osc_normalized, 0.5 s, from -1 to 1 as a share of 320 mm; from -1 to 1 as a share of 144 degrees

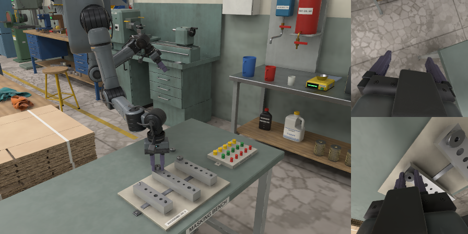R 205 -605 883, 0 0 -100, 98 -20 0, 25. L 429 202 1084, 56 0 -83, 0 -100 0, 94. Base. Camera 12 -1596 1526, 24 89 -39, 96 -27 -2

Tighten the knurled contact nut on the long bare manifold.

[0.001, 0.000, -0.001, 0.000, 0.004, -0.441, 1.00, 0.000, 0.000, 0.000, 0.000, 0.000, 0.000, -1.00, 0.000, 0.000, 0.000]
